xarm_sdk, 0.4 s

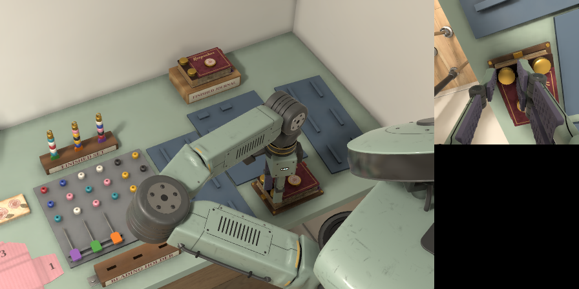R 511 -184 57, 0 0 -100, 77 -64 0, 28. Base. Camera -27 692 1328, 42 -52 -74, -76 -64 2
arm.set_servo_cartesian([510.9, -184.0, 56.9, -179.9, 0.1, 50.5])
arm.set_gripper_position(197)
base.move(0.0, 0.0, 0.0)

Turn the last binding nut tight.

arm.set_servo_cartesian([510.4, -184.3, 57.2, -179.9, 0.0, 46.2])
arm.set_gripper_position(99)
base.move(-0.1, 0.2, 0.0)
